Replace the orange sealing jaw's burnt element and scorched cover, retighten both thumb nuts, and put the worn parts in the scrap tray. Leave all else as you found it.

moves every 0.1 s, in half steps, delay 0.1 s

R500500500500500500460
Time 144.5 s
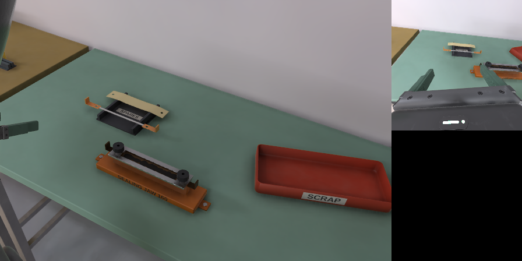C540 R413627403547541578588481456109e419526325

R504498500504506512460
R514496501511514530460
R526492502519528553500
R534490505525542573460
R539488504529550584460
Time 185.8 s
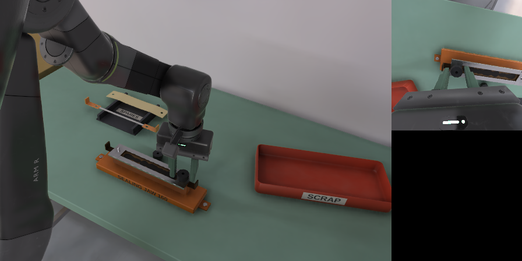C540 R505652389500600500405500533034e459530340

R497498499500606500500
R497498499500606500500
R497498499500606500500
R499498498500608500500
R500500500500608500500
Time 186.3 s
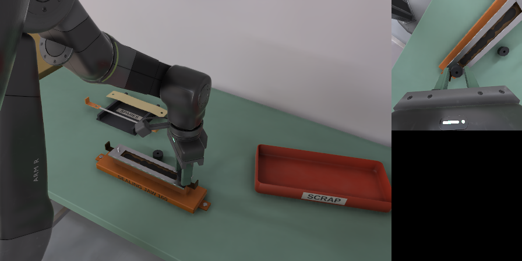C540 R505652389500600500477500597034e459530340

R500500500500606500500
R499498498500606500500
R499498498500608500500
R497500499500608500500
R497500499500606500500
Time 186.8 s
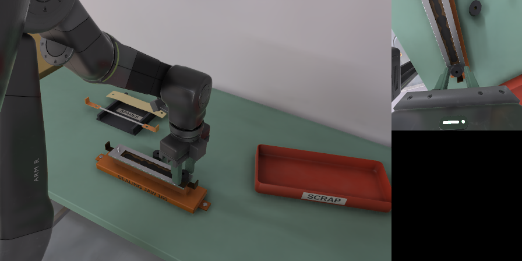C540 R505652389500600500571500571034e459530340

R497498499500606500500
R499498498499600498500
R499498498499562498500
R499500498500522500500
hold
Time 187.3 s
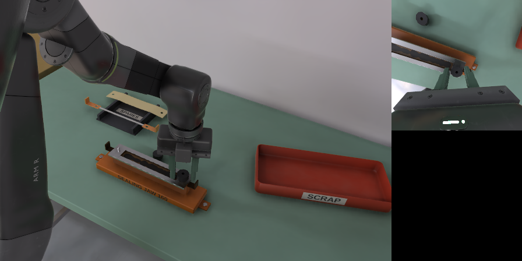C540 R505652389500600500600500492034e459530340

R498500501500500500481
R498498501
hold
hold
hold
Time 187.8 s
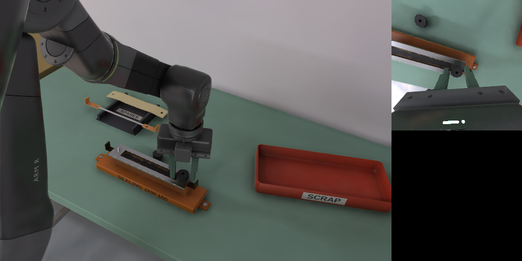C540 R505652389500600500600500490027e459530340

hold
R499498498500492500500
R499498498500456500500
R499496498502416499500
R499494498502396499500
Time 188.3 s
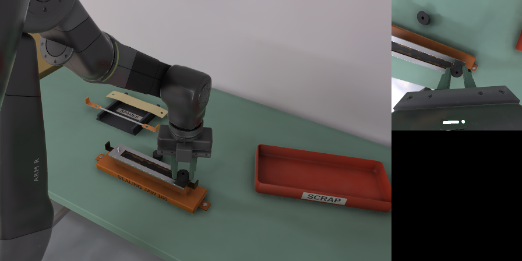C540 R505652389500600500600500497026e459530340

R499494498500392500500
R499494498500392500500
R499494498500394500500
R499494498500394500500
R499494498500392500500
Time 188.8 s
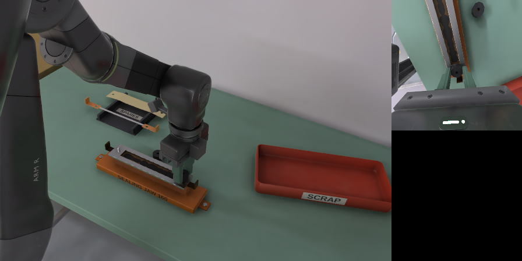C540 R505652389500600500551500586026e459530340

R499494498500392500500
R499494498500394500500
R499494498500394500500
R499494498500392500500
R499494498500392500500
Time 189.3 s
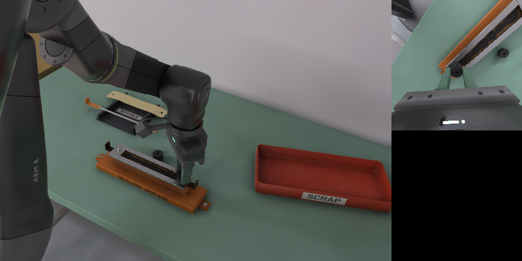C540 R505652389500600500454500589026e458530340

R499494498500394500500
R499494498500394500500
R499494498500392500500
R499494498500392500500
R499494498500394500500
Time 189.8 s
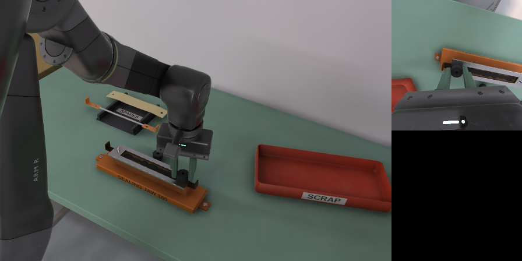C540 R505652389500600500400500508026e458530340

R499494498500394500500
R497494499500392500500
R497494499500392500500
R497494499500394500500
R497494499500394500500
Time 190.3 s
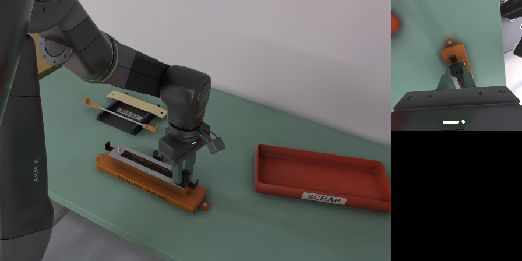C540 R505652389500600500440500420026e458530340

R497494499500392500500
R499494498500392500500
R499494498500394500500
R499494498500394500500
R497494499500400500500
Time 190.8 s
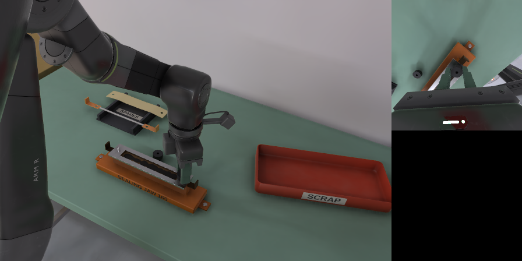C540 R505652389500600500536500407026e458530340

R497494499500436500500
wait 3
R499494498500500500510
R499494498500500500508
hold
hold
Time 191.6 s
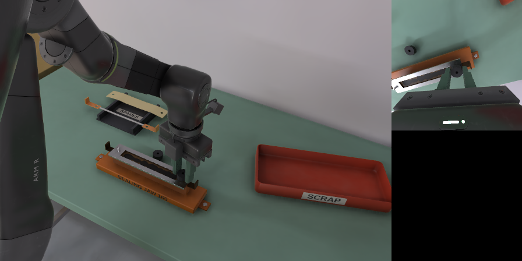C540 R505652389500600500575500434026e458530340

hold
hold
R497500499500524500500
R497502499500568500500
R499502498500596500500
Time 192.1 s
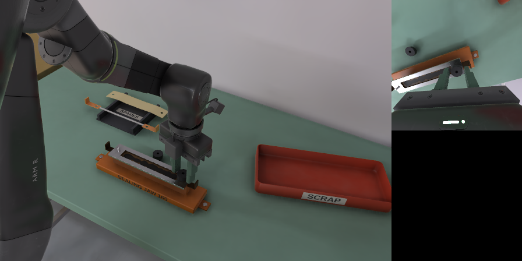C540 R505651389500600500570500429034e458529340

R499502498500606500500
R499502498500608500500
R497500499500606500500
R497498499500606500500
R497498499500608500500
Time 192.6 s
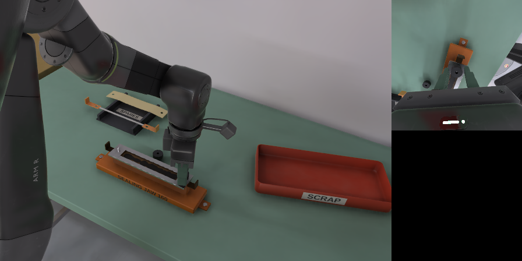C540 R505652389500600500481500402034e459530340

R499500498500608500500
R499500498500606500500
R499498498500606500500
R499498498500606500500
R498498501500608500500
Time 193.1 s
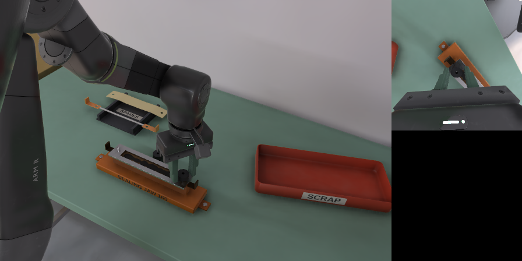C540 R505652389500600500407500463034e458530340

R498500501500608500500
R499500498500606500500
R499498498500606500500
R499498498500608500500
R497500499500608500500
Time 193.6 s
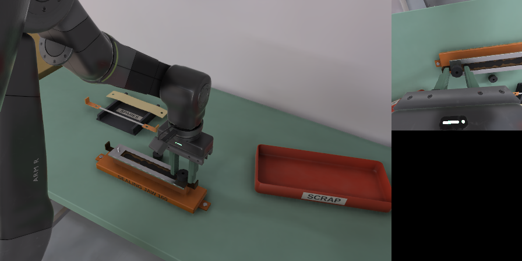C540 R505652389500600500419500559034e458530340

R497500499500606500500
R499498498500606500500
R499498498500608500500
R499498498502608499500
R498500501502606499500
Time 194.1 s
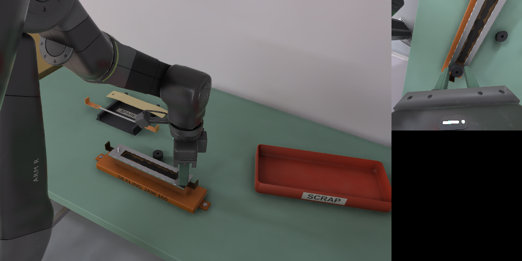C540 R505652389500600500508500600034e459530340

R497500499500606500500
R499498498500608500500
R499498498500608500500
R499498498500606500500
R498500501500606500500
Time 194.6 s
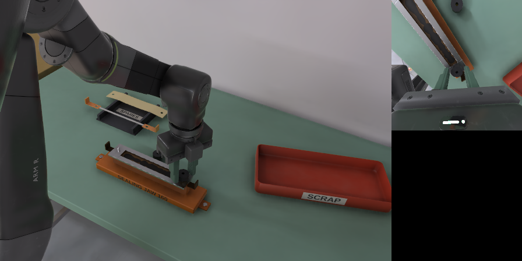C540 R505652389500600500589500546034e459530340

R498500501500582500500
R499498498500540500500
R499498498
hold
R497500499500500500481
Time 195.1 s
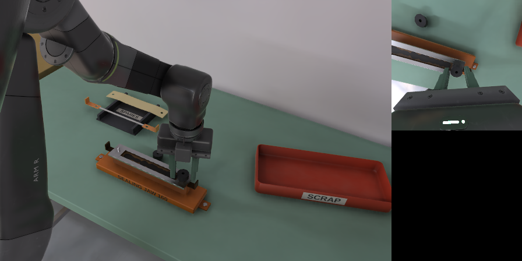C540 R505652389500600500600500490034e459530340

hold
hold
hold
hold
hold
R499498498502476499500
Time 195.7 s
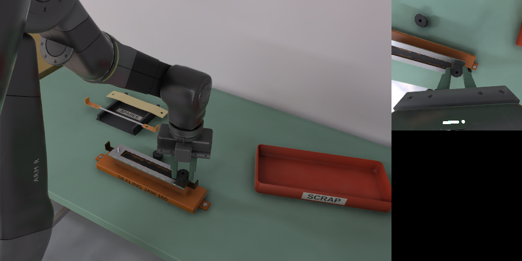C540 R505652389500600500600500490026e459530340

R499496498502432499500
R499494498500404500500
R499494498500394500500
R497494499500392500500
R497494499500394500500
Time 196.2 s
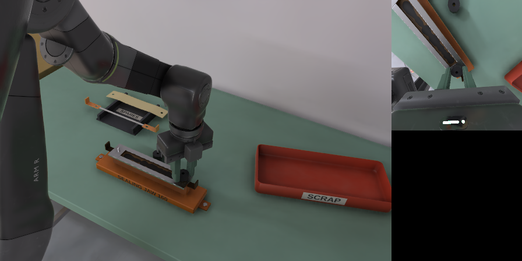C540 R505652389500600500580500560026e459530340

R497494499502394499500
R497494499502392499500
R499494498500392500500
R499494498500394500500
R499494498500394500500
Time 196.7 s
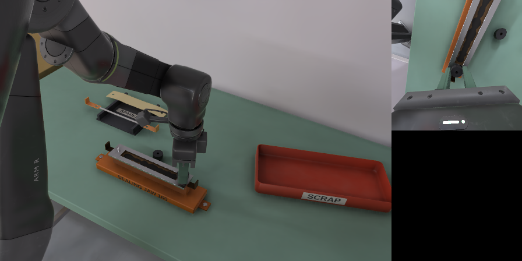C540 R505652389500600500493500600026e459530340

R497494499500392500500
R497494499500392500500
R497494499500394500500
R499494498500394500500
R499494498500392500500
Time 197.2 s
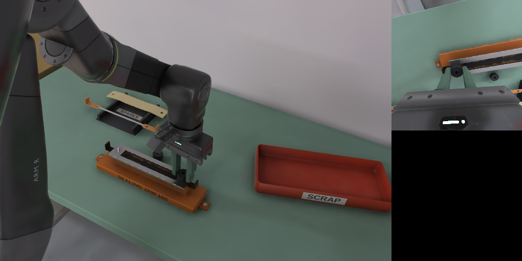C540 R505652389500600500412500547026e458530340

R499494498500392500500
R499494498500392500500
R499494498500394500500
R499494498500394500500
R499494498500392500500
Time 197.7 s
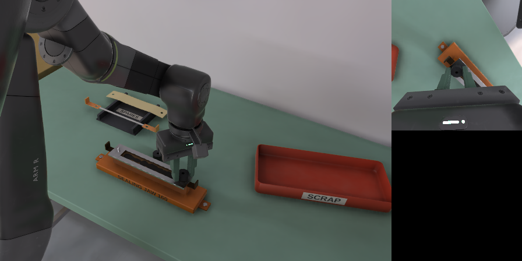C540 R505652389500600500413500450026e458530340

R499494498500392500500
R499494498500394500500
R499494498500394500500
R499494498500392500500
R499494498500392500500
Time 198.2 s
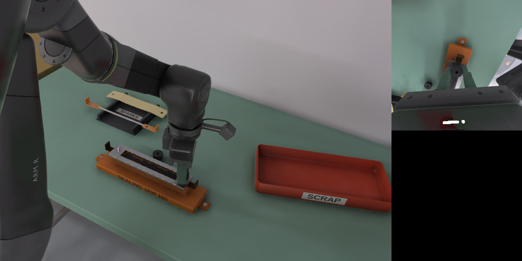C540 R505652389500600500496500400026e458530340

R499494498500394500500
R499494498500394500500
R499494498500416500500
R499494498500460500500
R499494498500490500500
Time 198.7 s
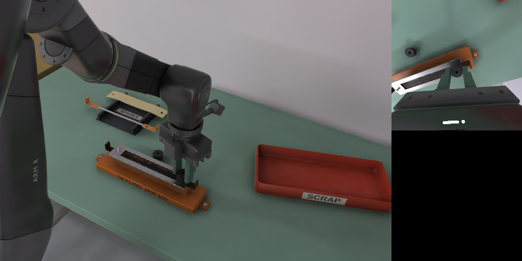C540 R505652389500600500572500430026e458529340

hold
hold
R499494498500500500510
R499494498500500500508
hold
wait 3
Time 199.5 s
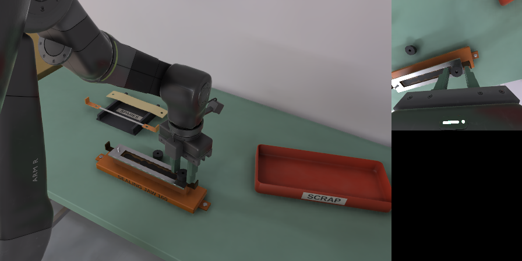C540 R505651389500600500575500434034e458529339

R497500499500524500500
R497502499500566500500
R497502499500594500500
R499502498500602500500
R499500498500604500500
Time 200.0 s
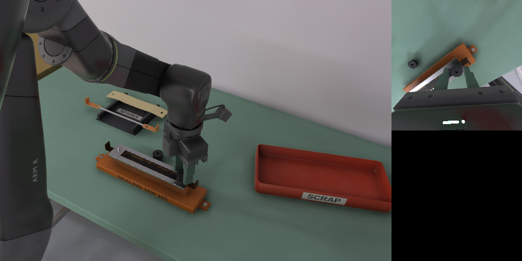C540 R505651389500600500541500409034e458529340

R499500498500604500500
R498500501500604500500
R498500501500604500500
R499498498500604500500
R499498498500604500500
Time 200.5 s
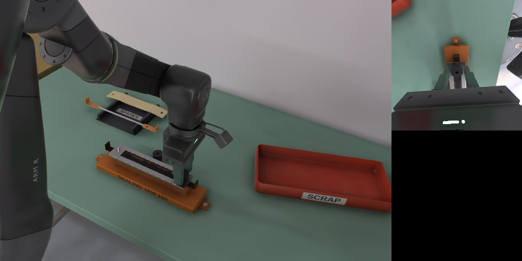C540 R505652389500600500448500415034e458530340

R499498498500604500500
R497498499500604500500
R497498499500604500500
R499500498500604500500
R499500498500604500500
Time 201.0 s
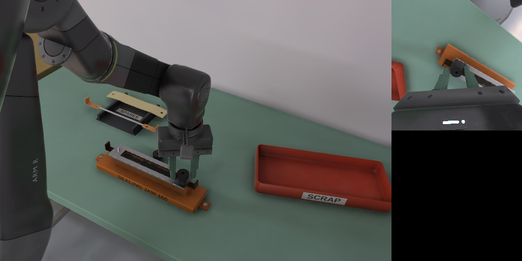C540 R505652389500600500401500487034e458529340

R499500498500604500500
R497498499500580500500
R498498501501538502500
R500498500501510502500
hold
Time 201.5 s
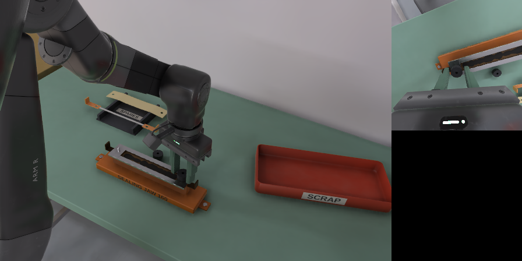C540 R505652389500600500425500566034e458530340

R497500499500500500481
hold
hold
R499498498
hold
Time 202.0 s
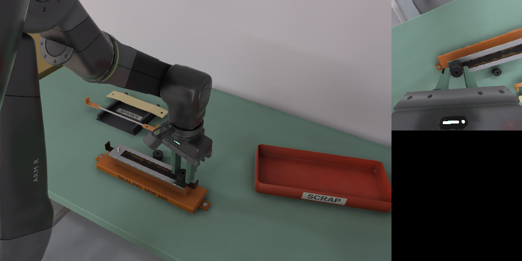C540 R505652389500600500425500567027e459530340

hold
R499498498499476498500
R499496498499434498500
R499494498500406500500
R499494498502398499500
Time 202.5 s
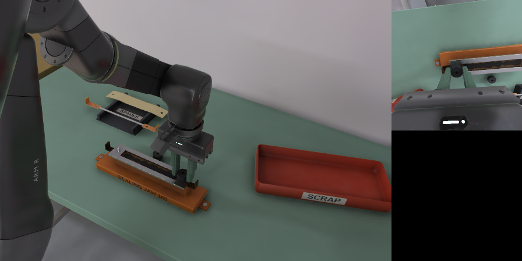C540 R505652389500600500408500539026e459530340

R499494498502396499500
R499492498500396500500
R499492498500396500500
R499492498502396499500
R497498499502396499500
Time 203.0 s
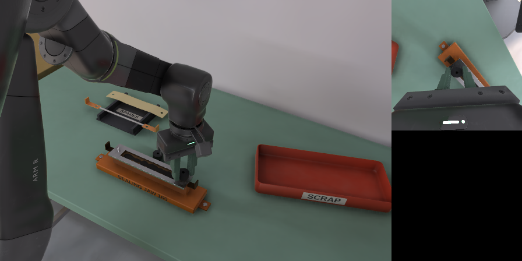C540 R505651389500600500416500446026e458529340

R498500501500396500500
R500500500500396500500
R499500498500396500500
R499500498502396499500
R497498499502396499500
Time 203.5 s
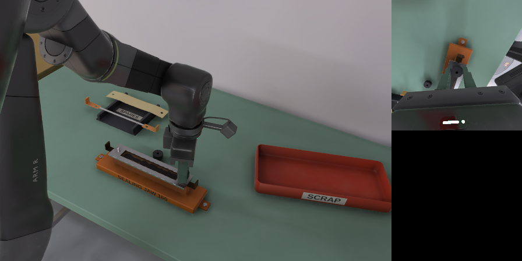C540 R505651389500600500499500400026e458529340

R497498499500396500500
R499498498499396498500
R499498498500420500500
R497498499500462500500
R500500500500490500500
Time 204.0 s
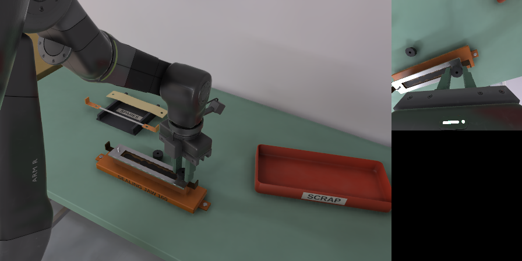C540 R505651389500600500574500433026e458529339

hold
hold
R497486499502516499500
R497472499502530499500
R498466508500536500500
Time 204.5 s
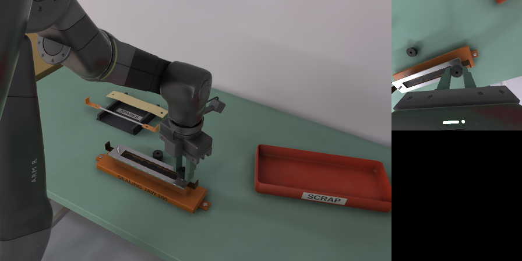C540 R505649389500600500569500428026e458529339

R501472522498538501500
R503488548500546500500
R503506569500556500500
R501532574500570500500
R502554567500578500500
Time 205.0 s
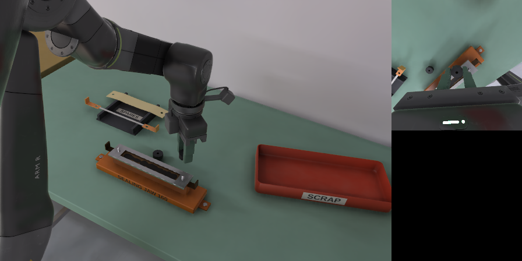C540 R505646401500600500531500405026e458530343

R502570546502576499500
R501574527502568499500
R499558512502554499500
R499538503500540500500
R499524498500534500500
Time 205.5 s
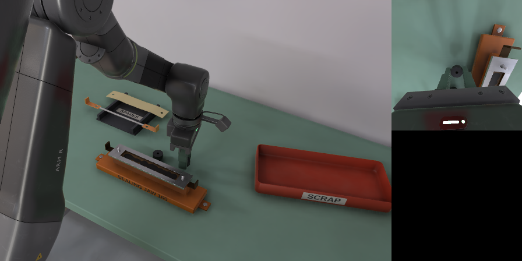C540 R506664411500600500470500405026e464539359

R499516498500532500510
R499508498500520500508
hold
hold
hold
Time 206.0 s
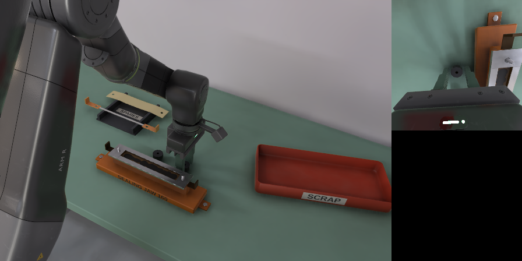C540 R506667411500600500453500412034e465541361

hold
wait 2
R499482498
R498462496
R493434495504502503500
R485414492506502506523
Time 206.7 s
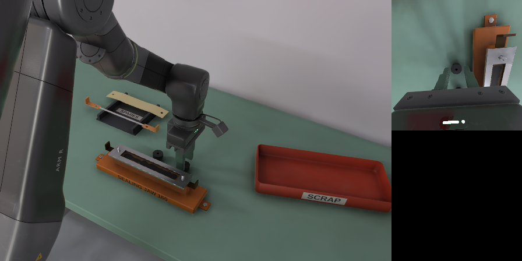C540 R506661410500600500453500412034e464539359

R468418483508500516500
R453438475513500525500
R444460471516500530500
R439480471516498530500
R439500471516500530500
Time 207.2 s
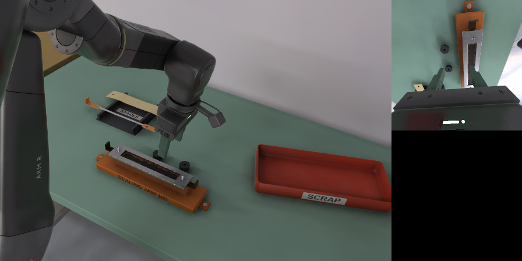C540 R495645405480597511453501412057e459531343

R443514474515500528500
R463530481510500519500
R479542491506500511500
R491540496
R496528497
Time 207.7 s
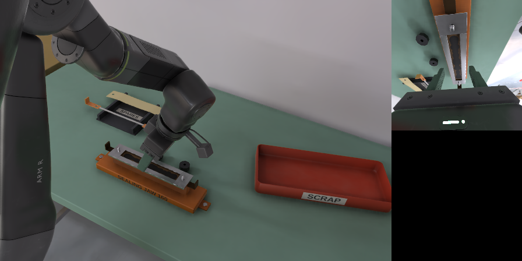C540 R484652400463591520453500412057e461530341

R498514496
hold
hold
R498498501500500500460
R498498501500500500460
R499500498500500500460
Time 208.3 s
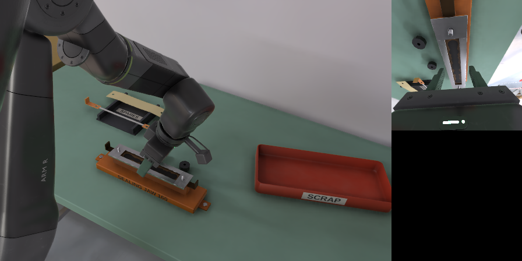C540 R484654400463591520453500412057e462532343

R499500498500500500460
R499500498500500500490
R499500498500500500490
R499500498500500500490
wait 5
R497488499
R497478499
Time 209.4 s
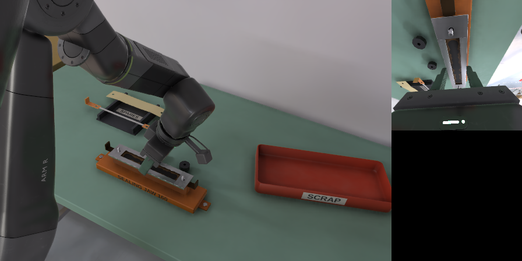C540 R484654400463591520453500412045e462532343

R499468498
R499464498
R494456489
R486456478
R475474457
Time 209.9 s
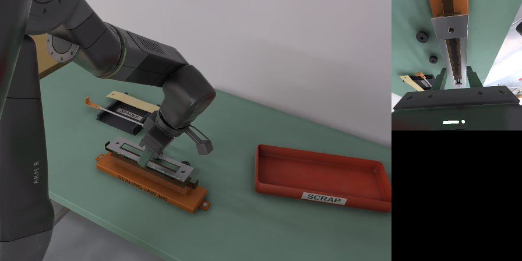C540 R484646399463591520453500412045e459529338

R466498441
R465526435
R465550439
R475572457
R485582472
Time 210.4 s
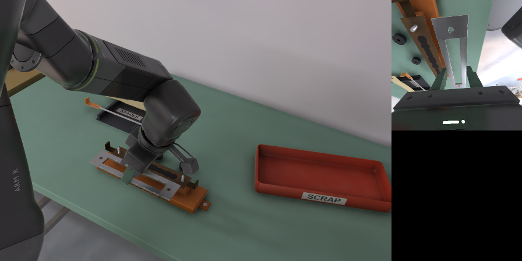C540 R476649385463591521453501412045e454526329

R493570488
R497550495
R498534496
R499524498500500500512
R497512499
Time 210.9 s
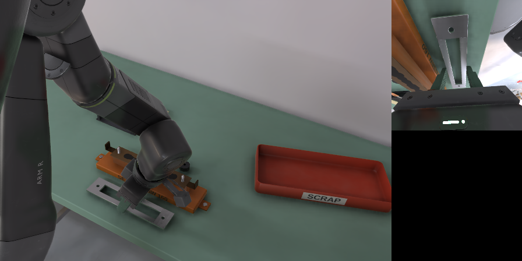C540 R474666381463591520453500412045e462530341

hold
hold
hold
hold
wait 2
R500480500
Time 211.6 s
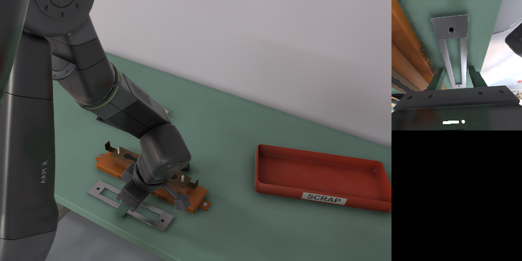C540 R474668381463591520453500412057e463531342

R498458501
R497430506498500496500
R496412518495500491497
R494418540491500482500
R492440561487500475500
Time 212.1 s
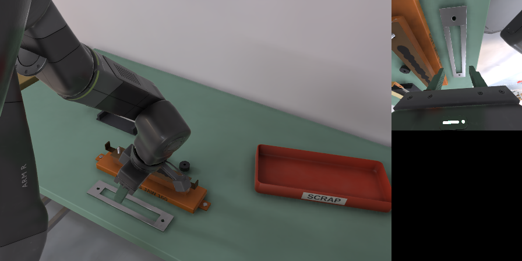C540 R474654383466592519453500412057e454526331

R490468575484500470500
R491488577483500468500
R491508573484500470497
R492526561486500473500
R494542540492500484497
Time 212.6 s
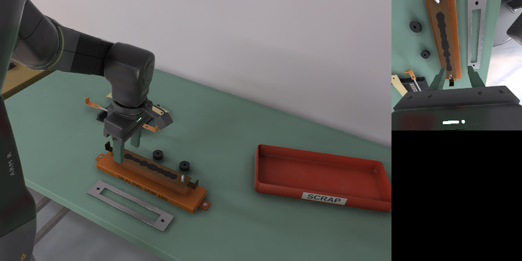C540 R472646400489599506453500412051e446527336

R498548517498500492500
R499542503501500497497
R499532498
R499518498
hold
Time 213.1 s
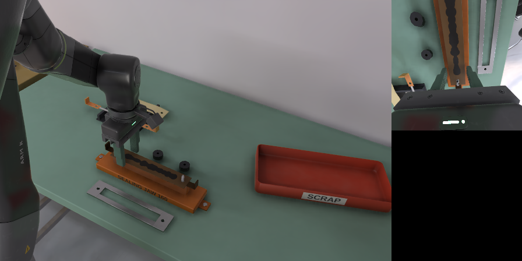C540 R471657407500600500453500412045e446531349

hold
R499498498500500500497
R499498498500500500496
hold
R499498498500500500497
